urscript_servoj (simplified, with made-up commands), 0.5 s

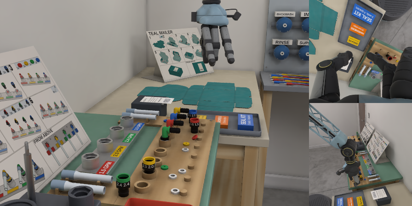R joints 65 34 21 106 -15 44 -125, 482 -474 185, 0 3 -100, 0 100 3, 41, tips 0 -36 176, 30 122 160, 0 29 178, -30 122 160. Torso joints 603. Camera 844 692 375, -14 -95 -28, -99 15 0
servoj([1.1336, 0.5986, 0.3673, 1.8562, -0.2700, 0.7600, -2.1896])
rq_move(186)
set_thumb([0.000, -0.036, 0.176])
set_index([0.030, 0.122, 0.160])
set_middle([0.000, 0.029, 0.178])
set_ring([-0.030, 0.122, 0.160])
set_torso([0.603])

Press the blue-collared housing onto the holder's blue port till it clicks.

servoj([1.0414, 0.6349, 0.3566, 1.8827, -0.2837, 0.7016, -2.0928])
rq_move(194)
set_thumb([0.000, -0.031, 0.176])
set_index([0.030, 0.125, 0.157])
set_middle([0.000, 0.029, 0.179])
set_ring([-0.030, 0.125, 0.157])
